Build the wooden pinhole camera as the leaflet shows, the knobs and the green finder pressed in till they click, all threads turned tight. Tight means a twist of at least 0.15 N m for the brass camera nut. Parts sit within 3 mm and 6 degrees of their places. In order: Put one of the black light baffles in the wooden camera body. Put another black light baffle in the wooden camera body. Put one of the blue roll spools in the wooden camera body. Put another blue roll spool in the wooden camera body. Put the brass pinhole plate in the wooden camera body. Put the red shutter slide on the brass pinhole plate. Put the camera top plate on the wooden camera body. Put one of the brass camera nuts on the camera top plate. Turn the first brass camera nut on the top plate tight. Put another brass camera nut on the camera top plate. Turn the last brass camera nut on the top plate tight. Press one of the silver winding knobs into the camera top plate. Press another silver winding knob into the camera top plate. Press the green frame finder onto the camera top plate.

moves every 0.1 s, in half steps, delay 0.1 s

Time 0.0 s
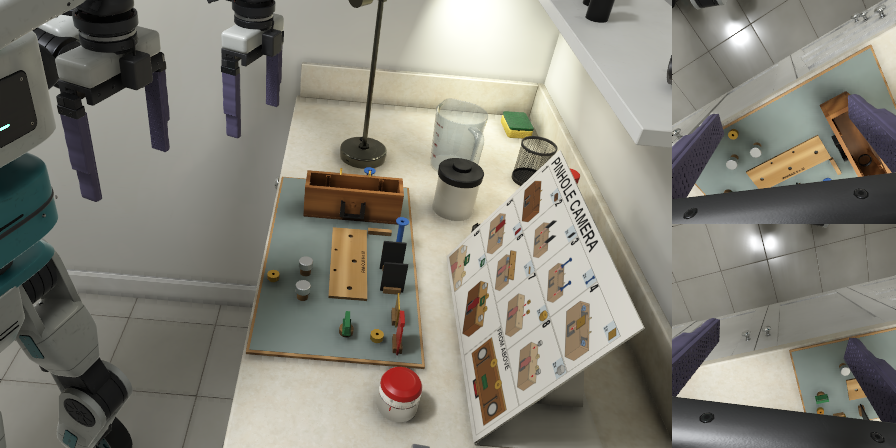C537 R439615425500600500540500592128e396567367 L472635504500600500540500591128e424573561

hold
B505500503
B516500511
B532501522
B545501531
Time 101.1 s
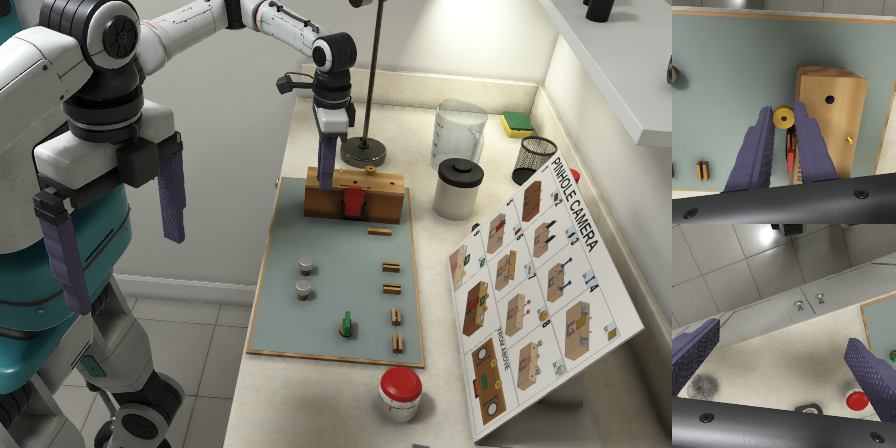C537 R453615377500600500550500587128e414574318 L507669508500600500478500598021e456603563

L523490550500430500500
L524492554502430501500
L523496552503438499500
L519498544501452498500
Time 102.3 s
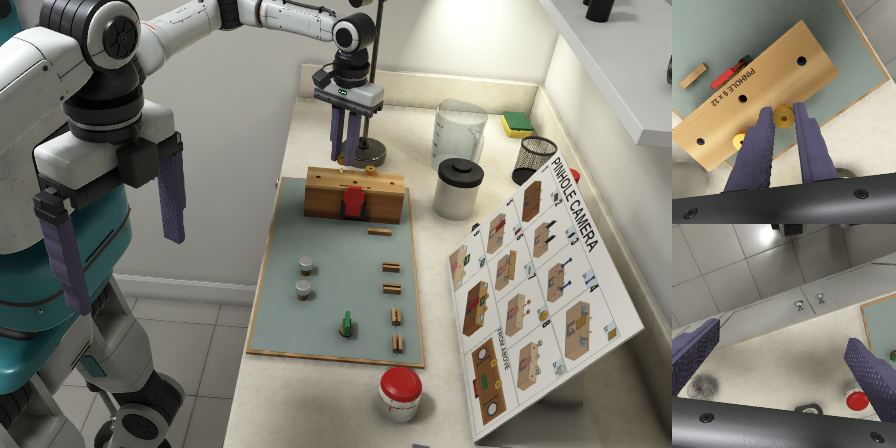C537 R453615377500600500550500587128e414574318 L515668525500600500416500554021e452605565

L500514500
L500512500
L500510500
hold
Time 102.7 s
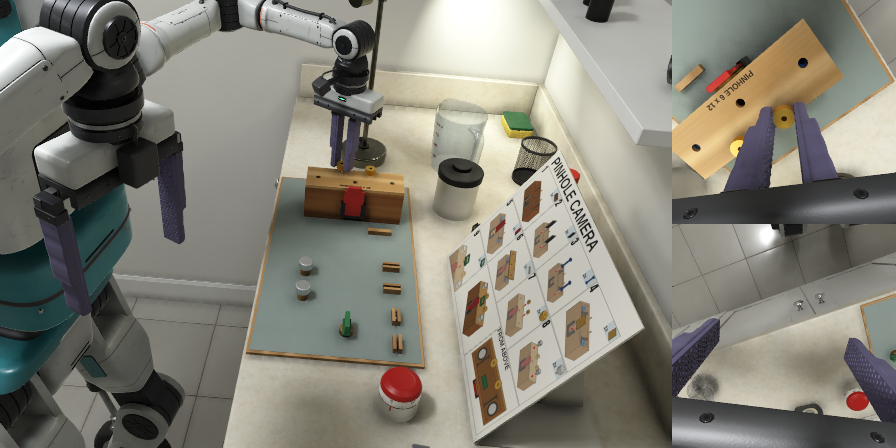C537 R453615377500600500550500587128e414574318 L515671525500600500416500554021e452605565

hold
hold
L500502500500506500500
L500502500500544500500e497494501
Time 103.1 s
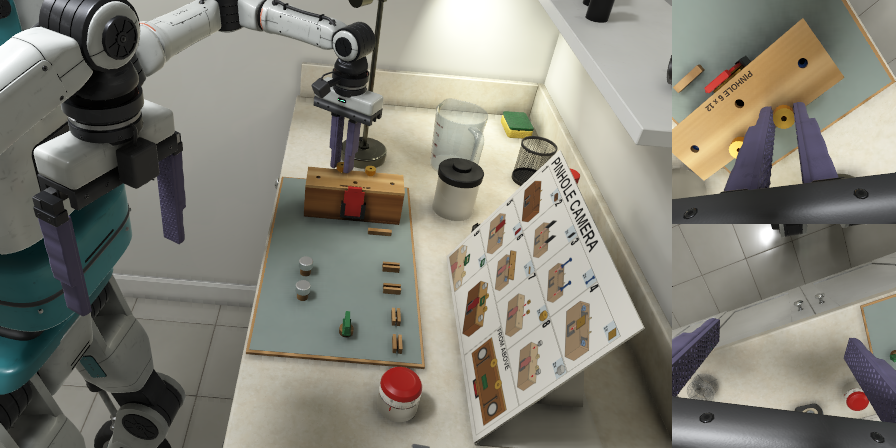C537 R453615377500600500550500587128e414574318 L515671525500600500416500554021e452605565

L500502500500586500500
L500502500500608500500
L500502500500610500500
L500502500500610500500
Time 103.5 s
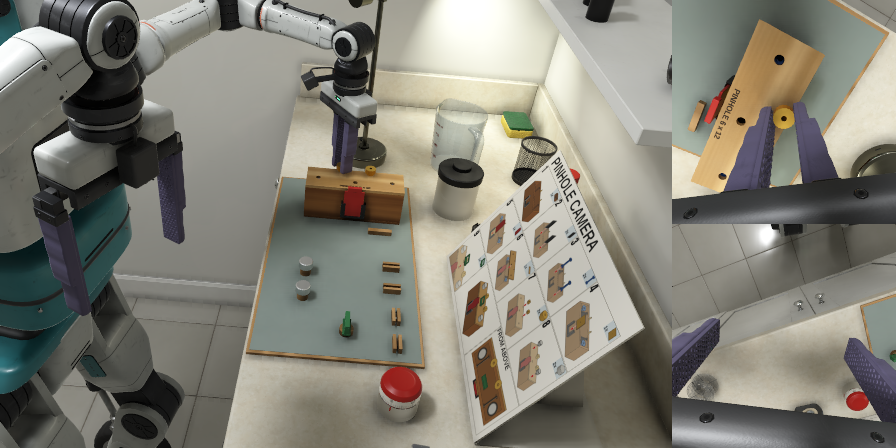C537 R453615377500600500550500587128e414574318 L515671525500600500464500593021e452605565

L500502500500610500500
L500502500500610500500e501494498
L500502500500610500500
L500502500500610500500
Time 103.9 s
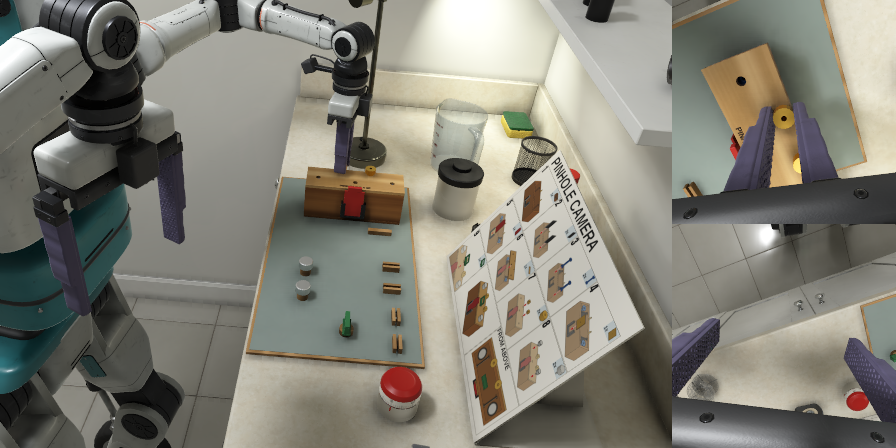C537 R453615377500600500550500587128e414574318 L515671525500600500544500590021e452605565

L499502502500610500500
L499502502500610500500
L499502502502610501500
L500502500502610501500e503494497
